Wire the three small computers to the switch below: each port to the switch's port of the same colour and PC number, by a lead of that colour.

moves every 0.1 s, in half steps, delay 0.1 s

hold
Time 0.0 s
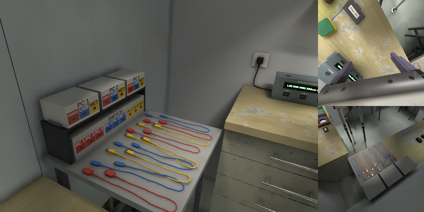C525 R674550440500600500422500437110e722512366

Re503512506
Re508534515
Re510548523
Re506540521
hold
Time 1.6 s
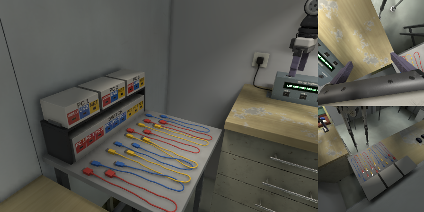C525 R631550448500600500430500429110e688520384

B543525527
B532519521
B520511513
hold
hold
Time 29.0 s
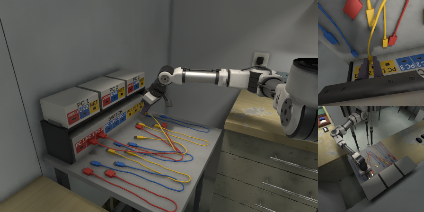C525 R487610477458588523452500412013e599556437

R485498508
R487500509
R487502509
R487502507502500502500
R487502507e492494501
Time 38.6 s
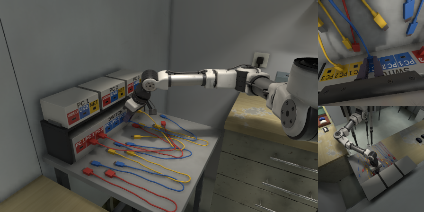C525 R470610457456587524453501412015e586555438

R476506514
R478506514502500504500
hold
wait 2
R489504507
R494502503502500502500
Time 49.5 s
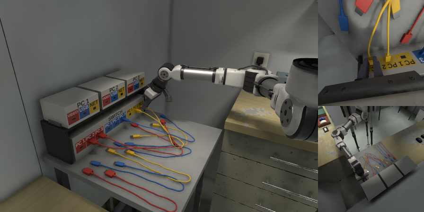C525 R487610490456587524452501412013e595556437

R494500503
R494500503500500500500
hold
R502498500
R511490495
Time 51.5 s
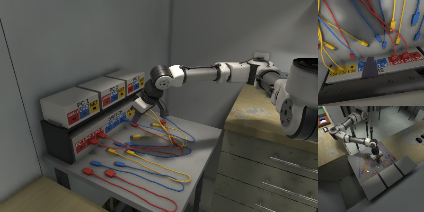C525 R480600435457587524452501412000e593548438

R479506455e468504503
R486520478e482510502
R490514495
hold
hold
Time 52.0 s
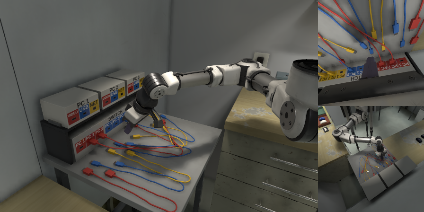C525 R475603421457587524452501412000e585549439

hold
R491514507500500502500
R482530514
R472554519
R466566520
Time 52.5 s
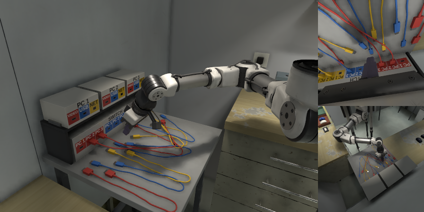C525 R473605422456587524452500412000e584551439

R470562517e476528497
R479542512500500500527
R489520507
hold
hold
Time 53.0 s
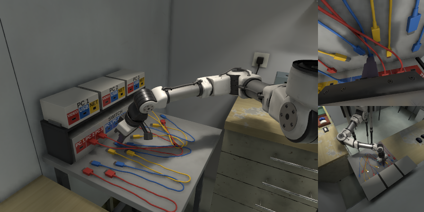C525 R467618426456587524452500412000e579558438

hold
hold
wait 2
R498504500
R496510502
R494514501
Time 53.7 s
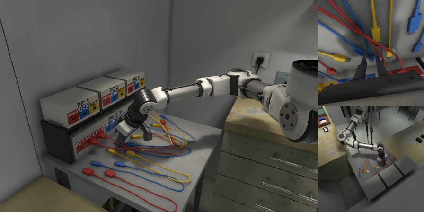C525 R467618426456587524452500412027e579558438

R494512501
R496508502
hold
hold
R500500500500502500473
hold
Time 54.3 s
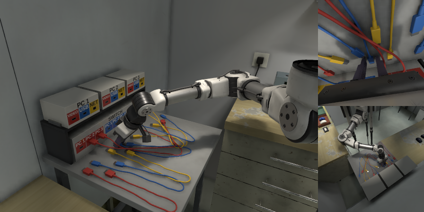C525 R465620426456587524452500412027e577559437

hold
hold
hold
hold
R504488498
R509474495
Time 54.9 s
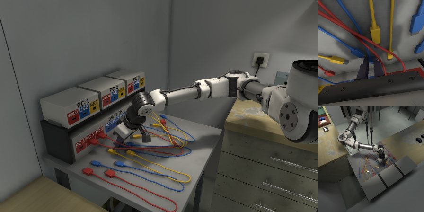C525 R465620426456587524451500413015e577559437

R515450492
R521430488e521456506
R527424495
R529430509
R528452535
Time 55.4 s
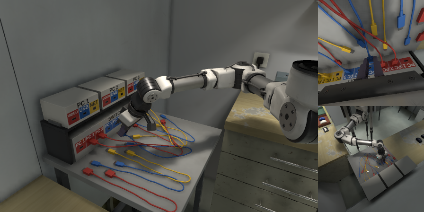C525 R470607424456586525451500413015e581552438

R526474559
R519500568500498500500e536498498
R509518567e520502498
R496540552
R486552533
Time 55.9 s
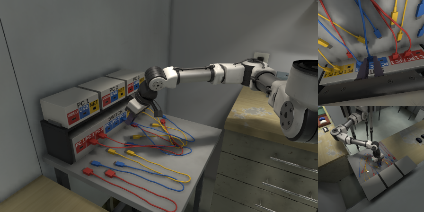C525 R475603439456587524452500412015e590549438

R484546516
R487532509
R493516505
R498506502
hold
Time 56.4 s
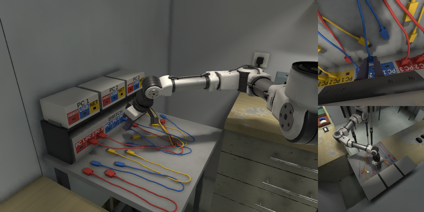C525 R472611443456586524452500412015e588555438

hold
hold
R492496503e490490499
R483492508
R477492512
R474498513
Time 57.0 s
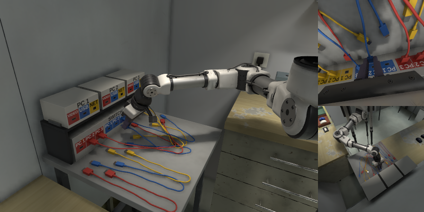C525 R470610444456587524452500412015e586553438

R476496514
R483496508
R487500507
R487502509
R487502509502500502500
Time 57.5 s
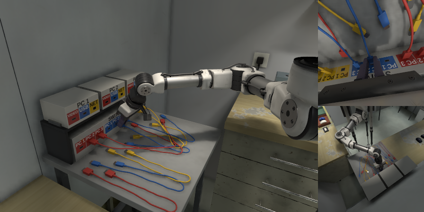C525 R465610446456586524452500412015e581554438

R485504508
R481504512502500504500
R476506514502500504500
R476506514504500504500
R481506512
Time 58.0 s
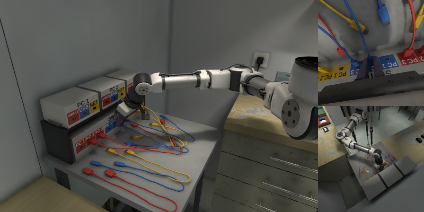C525 R463610447456586524452500412015e579555438

hold
R485506510
R489504507502500504500e500498500
R496502504502500502500e502496500
R500500500500500500500e504498500
R502500498e506500501
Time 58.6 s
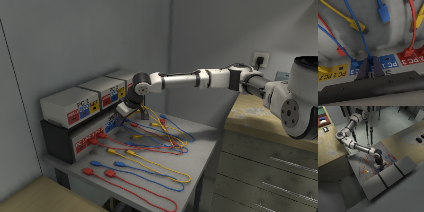C525 R463610447456587524452500412015e579554438

Re504500500
R502500498
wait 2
R498500502
R494500503500500500512
hold
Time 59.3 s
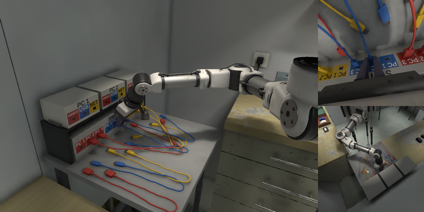C525 R463610447456586524452500412015e579554438

R494500503500500500500
hold
hold
R508492497
R517482492
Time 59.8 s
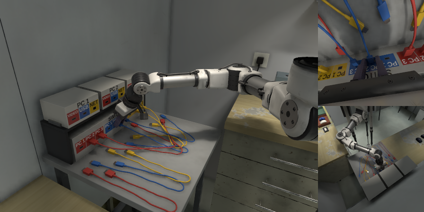C525 R462610448456587524452500412027e578554438

R530466481
R539458470500500500473e540474502
R535462454e532474501
R523474438e514478502
R509486416
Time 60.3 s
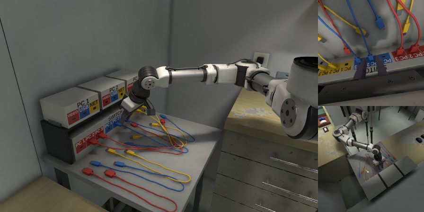C525 R470602442456586524452500412027e585549439

R504494404
R501494398
R499498399e466494500
R499500417
R499502439
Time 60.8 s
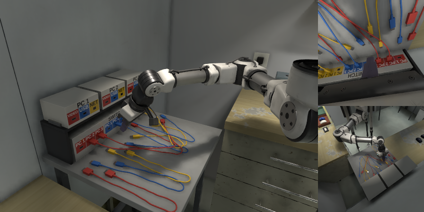C525 R471600418456587524452500412000e581548439

R495510467
R491516487
R494514497
hold
R500500500
